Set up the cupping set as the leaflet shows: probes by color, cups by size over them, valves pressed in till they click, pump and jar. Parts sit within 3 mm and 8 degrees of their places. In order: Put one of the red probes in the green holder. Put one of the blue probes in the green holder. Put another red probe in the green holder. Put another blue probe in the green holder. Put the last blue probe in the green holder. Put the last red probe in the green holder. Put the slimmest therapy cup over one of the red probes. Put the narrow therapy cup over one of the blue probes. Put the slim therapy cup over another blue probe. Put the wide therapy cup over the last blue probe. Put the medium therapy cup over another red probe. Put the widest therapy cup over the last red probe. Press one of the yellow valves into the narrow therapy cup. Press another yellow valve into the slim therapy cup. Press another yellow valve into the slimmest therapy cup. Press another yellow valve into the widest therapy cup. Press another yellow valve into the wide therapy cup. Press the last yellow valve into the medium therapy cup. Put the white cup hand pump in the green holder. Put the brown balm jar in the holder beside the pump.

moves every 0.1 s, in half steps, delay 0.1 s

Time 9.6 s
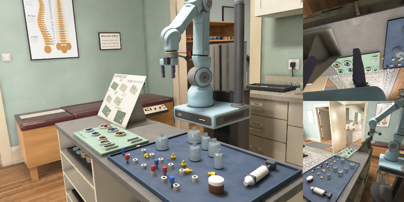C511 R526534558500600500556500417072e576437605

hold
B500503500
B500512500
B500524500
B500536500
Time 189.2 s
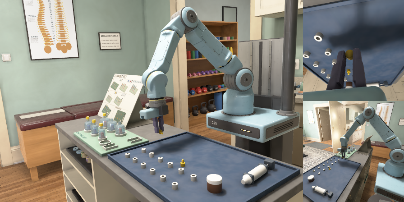C511 R501575485500600499578501563014e544466525

R421468583540488536500
R419484587541488537500
R415496588541488537500
R416500590539488538500
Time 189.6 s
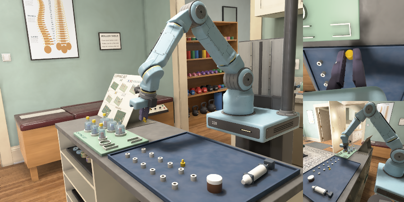C511 R484569503474592528572500569014e549465518

R416498590537488539500
R417500587535488540500
R421500583534488540500
R426500579533488539500
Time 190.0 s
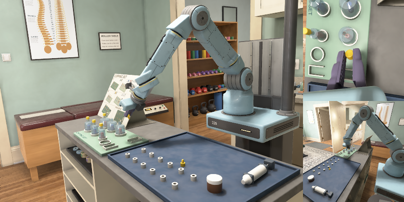C511 R468569520450574545567500574014e548470509

R430498573529488536500
R435498569526490533500
R446504558522492528500
R462512539514494518500
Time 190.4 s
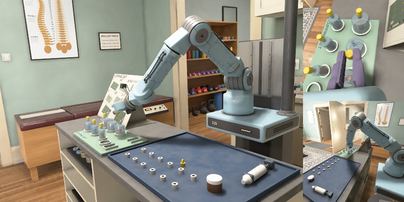C511 R454569537430548554561500579014e545485495

R480516519507496508500
R493510509503498503500
R499504503501500502500
hold
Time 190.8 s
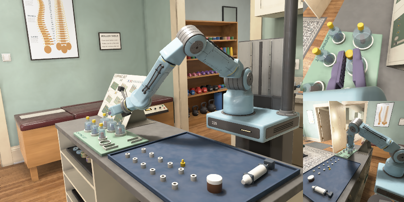C511 R448571542425538554559500581014e540493494

hold
hold
R499504498
R500508494
R500510496
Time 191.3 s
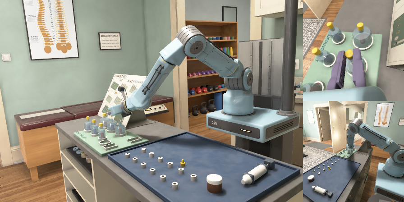C511 R448572542425538555559500581014e540493493

R499510498
R500510500
R500510500
hold
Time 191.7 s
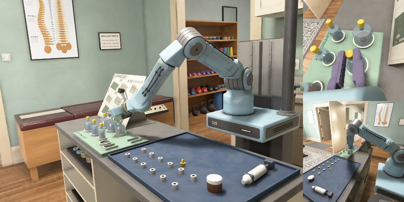C511 R448573542425537555559500581014e540495493

hold
R500506500
R500510500
R500514500
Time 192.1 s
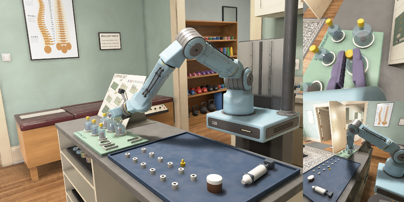C511 R448574542425537555559500581014e539495493

R498516501
R498518501
R498518501
hold
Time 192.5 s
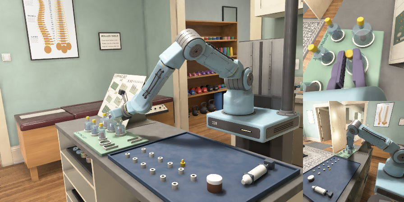C511 R448575542425537555559500581014e539496493

hold
R500504500
R501502502499500498510
R501500502
hold
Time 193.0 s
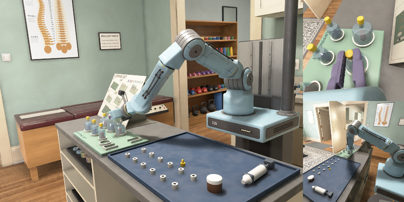C511 R448576542425537555559500581020e539496493

hold
hold
R501498502
R503492503
R509478496
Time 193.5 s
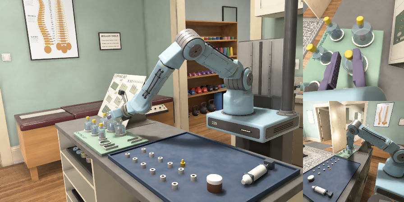C511 R448575542425538555559500581024e539495493

R515466483499500496500
R533468454494502490500
R553480427489504483500
R564492407485504480500
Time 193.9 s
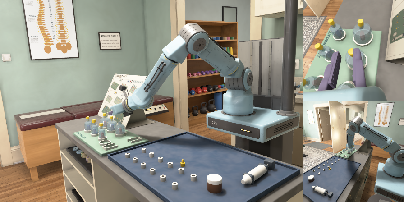C511 R454569535428543554560500580024e548486491

R567500404483504479500
R571502403482506477500
R573502402482506477500
R571502403482506477500
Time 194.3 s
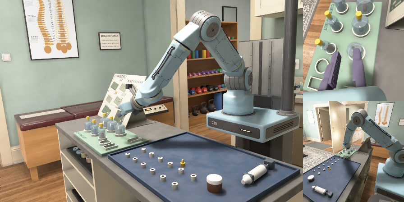C511 R466568517436558550562500579024e555478493

R570502401482506477500
R570502401481506475500
R572502400482506477500
R571502403480506478500
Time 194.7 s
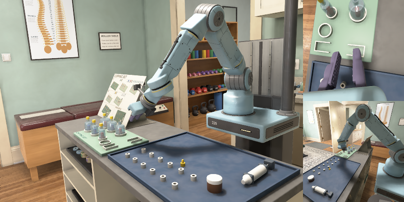C511 R483569493451576543565500576024e560470497

R571502403480506478500
R569500403480506478500
R569502403480506478500
R569502403481506480500
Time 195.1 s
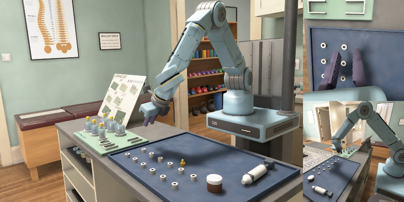C511 R499569472465588533568500573024e561469497

R570504401481504480500
R570516401480504478500
R565530409481506480500
R555544422486504486500
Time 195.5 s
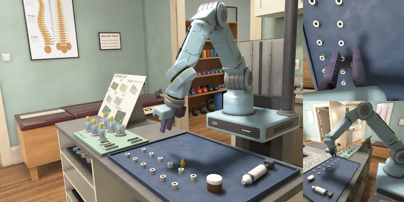C511 R513571451480596520571500571024e561473493

R546550436493502492500
R533546454497502497500
R522534469
R511516485497500499500
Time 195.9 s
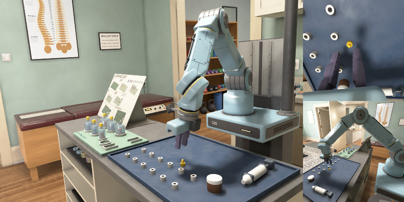C511 R522580439485598516572499570024e561479487

R504506494
hold
hold
hold
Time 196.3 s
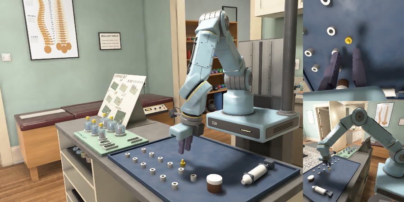C511 R523582437486598515572500570024e561480485

hold
R496504501493500492500
R493512505483500483500
R490522508472500474500
R490526508467500466500
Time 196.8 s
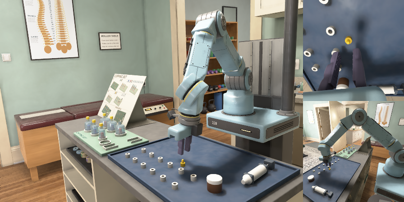C511 R522584438494600506572500570024e553480491

R490528508464500463500
R491526506464500465500
R496522501468500470500
R499518498476500477500
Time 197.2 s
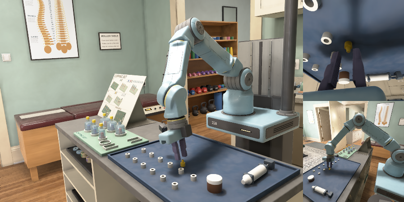C511 R521589439516597484572500570024e539485503

R504518494486502486500
R506518493493502492500
R504514494497500497500
R500508496500500500476
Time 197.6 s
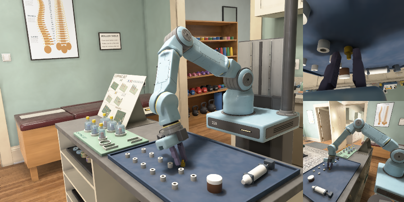C511 R521594438527592472572500569024e530493509

R499504498500500500500
R500502500
hold
hold
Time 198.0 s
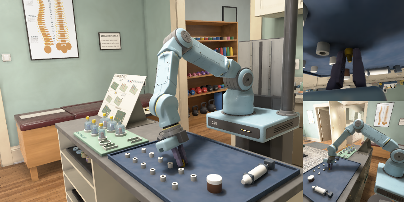C511 R521594438527592472572500570014e530493509

hold
R500500500
R498492505503500503500
R496484512507502508500
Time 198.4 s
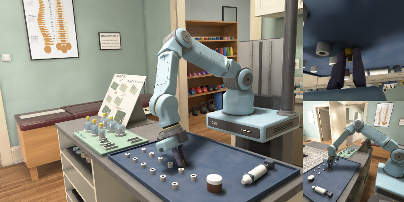C511 R521594438527592472572500570014e530493509

R494486528521504520500
R491494542534506531500
R486498557548508543500e584452436
R481498570558508552500e586468431
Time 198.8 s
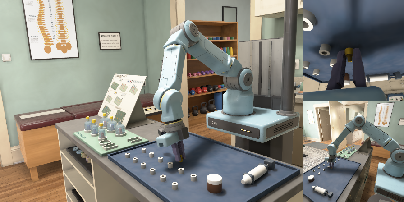C511 R520592443514598485574499567014e539485504

R479498575563510554500e591486420
R480498573564510552500
R481498570563508548500
R484498567560508547500
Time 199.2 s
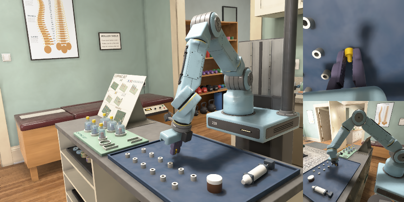C511 R516592459478593529579499561014e557481488

R486496555551508540500
R489500543542506530500
R491506532527504519500
R495512519515502511500
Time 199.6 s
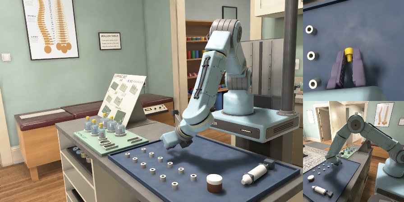C511 R513591471458567561582500557014e569490473

R497512510
R499506503503500501500
R501502502
hold
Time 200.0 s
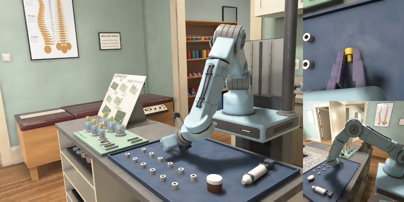C511 R512593474455560566583500556014e570494470

hold
R499500498500500500510
hold
R500500500
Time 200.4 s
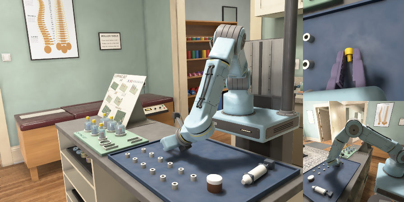C511 R512593474455560566583500556017e570495470

hold
hold
R503498501
R505496502
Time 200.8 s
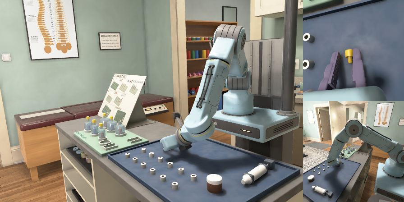C511 R512593474455560566583500556024e570495470

R505490502497500497500
R503488501491500495500
R500486500482500488500
R500486500470500480500
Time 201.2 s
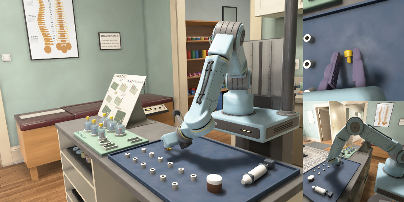C511 R513591474458567562583500556024e569489474

R500484500461500473500
R502484499452500467500
R501484497452500467500
R501484497458502470500
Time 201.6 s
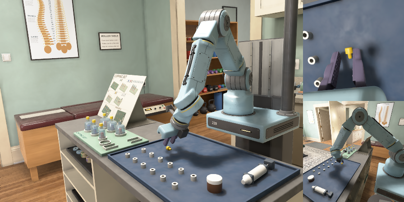C511 R513588474475590536583500556024e559476492

R501488497465500477500
R499494498474500483500
R502496499485500489500
hold
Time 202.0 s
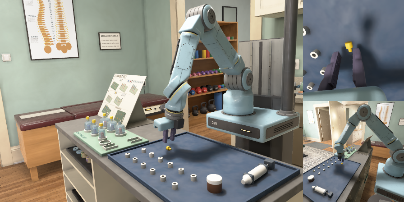C511 R513586473487597519583500556024e552472502

R502500499
hold
hold
hold
R499506503488502492500
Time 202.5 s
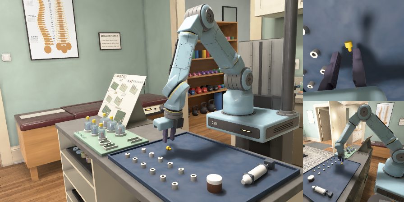C511 R514586473488598517583500556024e551471504

R496512506475502482500
R491518510462500474500e434510578
R492522507453500469500e426522595
R492522507456502470500e422534600
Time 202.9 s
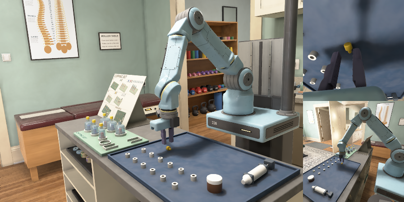C511 R513589474502600497583500556024e543472514

R493520505462502474500
R499516498474500483500
R502516495485500489500
R501512493
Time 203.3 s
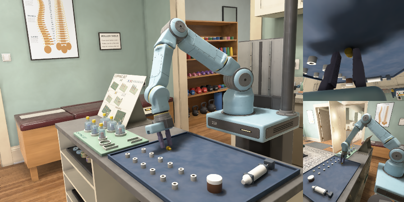C511 R512593475518595474583500556024e529480532

R499508496497500499476
R499504498
hold
hold
